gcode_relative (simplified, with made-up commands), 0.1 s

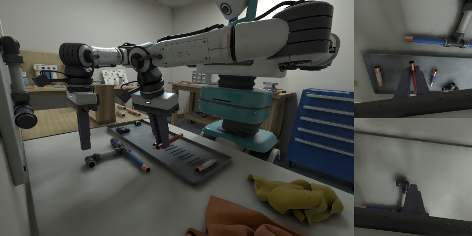R 588 -181 51, 1 0 -100, -3 -100 0, 0. L 405 -31 64, -30 -6 -95, 22 -97 -1, 14. Base. Camera 715 339 282, -68 -68 -27, -72 69 5

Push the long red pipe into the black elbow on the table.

T1 G91 G1 X0.0 Y0.0 Z0.0 A0.0 B0.0 C0.0 S0.1
T2 G91 G1 X22.4 Y4.0 Z1.1 A0.2 B0.0 C9.5 S0.3
